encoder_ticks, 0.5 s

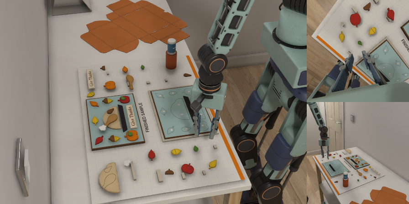R joints -37 39 -12 125 23 18 -56, 372 170 69, -1 -1 -100, 88 -48 0, 34. Torso joints 439. Base. Camera 711 1060 1018, -14 -74 -66, -98 20 -1
1630,2493,1917,3468,2311,2258,1415,34,439,0,0,2048

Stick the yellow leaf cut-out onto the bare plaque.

1470,2550,1863,3368,2382,2321,1671,34,439,0,0,2048
